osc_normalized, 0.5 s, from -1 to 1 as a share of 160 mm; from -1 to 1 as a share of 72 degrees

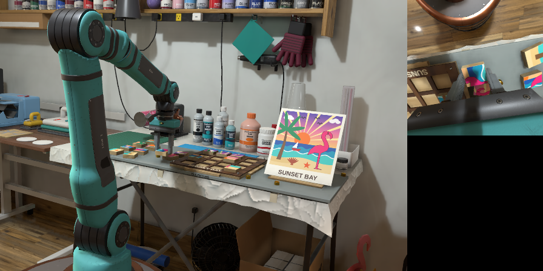R 402 213 70, 0 1 -100, -48 88 1, 47. Camera -438 -1140 440, 59 78 -19, 80 -60 5

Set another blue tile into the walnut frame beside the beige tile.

[0.543, -0.601, 0.029, -0.003, 0.001, 0.506, 0.31]
